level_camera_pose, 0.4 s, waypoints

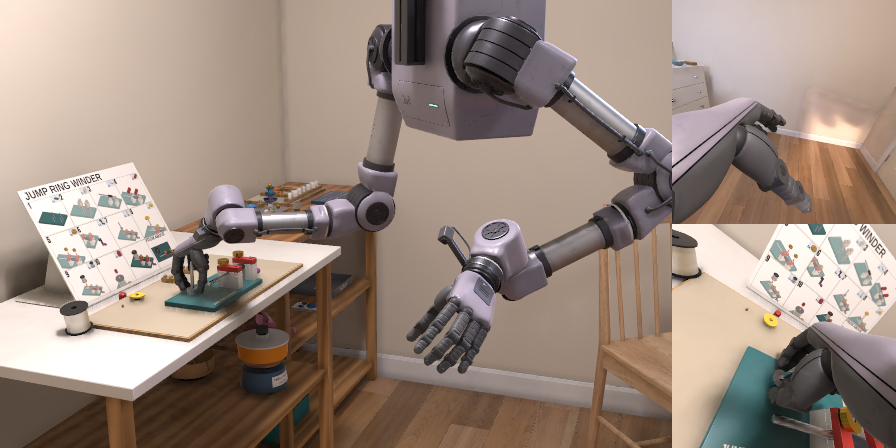R -336 573 1769, 1 100 1, -84 0 55, 32, tips 15 23 124, 22 69 125, 5 70 125, -11 40 64, -27 38 58. L 115 454 1117, -70 69 -17, -7 17 98, 96, tips 15 12 123, 26 -105 124, 5 -106 125, -16 -106 122, -40 -102 103. Base. Camera 619, 0 24 97, 100 2 0
R416643692501600501416500555032t500500500i500500500m500500500r500500500l500500500 L529614529430569483493517598096t500500500i500500500m500500500r500500500l500500500 B500500500

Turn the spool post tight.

R416643692500600500407500462031i500499500m500499500r500500501l500500501 L529614529429569483493517598096
